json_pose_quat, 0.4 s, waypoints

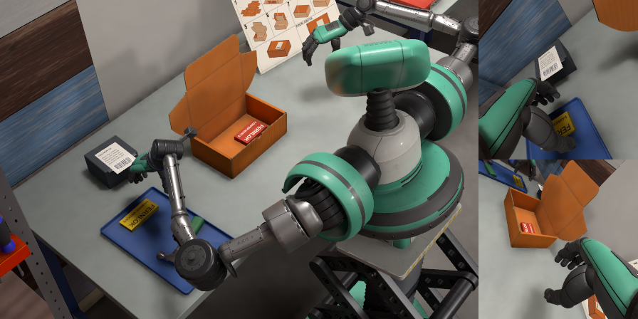R 493 -354 957, 13 16 -98, 61 76 20, 51, tips 15 14 125, 21 80 125, 4 80 126, -12 80 121, -27 82 109. L 587 276 873, 0 1 -100, -100 -4 0, 76, tips 15 -1 124, 21 -92 126, 4 -92 125, -12 -93 122, -28 -94 108. Base. Camera -451 953 2140, 51 -50 -70, -74 -67 -6
{"right": {"position": [0.493, -0.354, 0.957], "rotation": [0.035, 0.331, 0.938, 0.096], "gripper": 0.051, "thumb": [0.015, 0.014, 0.125], "index": [0.021, 0.080, 0.125], "middle": [0.004, 0.080, 0.126], "ring": [-0.012, 0.080, 0.121], "little": [-0.027, 0.082, 0.109]}, "left": {"position": [0.587, 0.276, 0.873], "rotation": [0.001, -0.722, 0.692, 0.005], "gripper": 0.076, "thumb": [0.015, -0.001, 0.124], "index": [0.021, -0.092, 0.126], "middle": [0.004, -0.092, 0.125], "ring": [-0.012, -0.093, 0.122], "little": [-0.028, -0.094, 0.108]}, "base": [0.000, 0.000, 0.000]}

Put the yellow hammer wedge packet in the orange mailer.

{"right": {"thumb": [0.015, 0.013, 0.124], "little": [-0.028, 0.082, 0.109]}, "left": {"position": [0.597, 0.342, 0.856], "rotation": [0.002, -0.725, 0.689, 0.005], "gripper": 0.077, "thumb": [0.015, 0.000, 0.124], "index": [0.021, -0.093, 0.126], "ring": [-0.012, -0.092, 0.121]}}
